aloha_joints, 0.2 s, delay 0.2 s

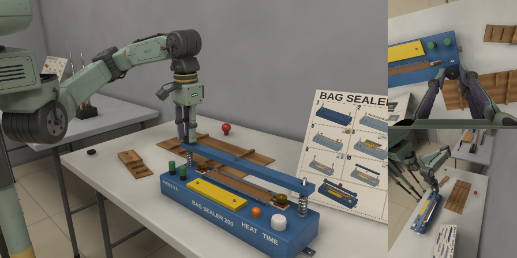R joints -34 103 70 122 -111 -100 -80, 556 -186 159, 0 0 -100, 21 98 0, 29. Torso joints 605. Base. Camera 17 -796 462, 64 69 -33, 73 -69 -4
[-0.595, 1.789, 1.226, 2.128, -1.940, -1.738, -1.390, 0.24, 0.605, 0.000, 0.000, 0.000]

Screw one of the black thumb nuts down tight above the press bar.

[-0.597, 1.785, 1.223, 2.126, -1.940, -1.741, -0.452, 0.17, 0.604, 0.000, 0.000, 0.000]
